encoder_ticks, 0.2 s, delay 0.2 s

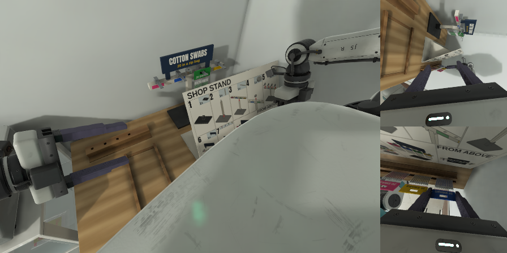R joints 53 116 -82 106 -80 82 4, 130 -575 121, -33 9 -94, -27 -96 0, 75. L joints 65 37 -75 107 117 -40 -124, 394 -94 251, -11 -92 -38, 24 -39 89, 85. Torso joints 388. Base. Head -46 50. Camera 124 -56 573, 45 -46 -76, -72 -70 0
2655,3363,1115,3250,1143,2977,2096,75,2789,2467,1194,3269,3377,1595,638,85,388,0,0,2048,1528,2613

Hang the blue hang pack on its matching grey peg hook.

2677,3416,1199,3274,1154,3049,2046,73,2788,2467,1193,3269,3376,1596,637,85,389,0,0,2048,1529,2613
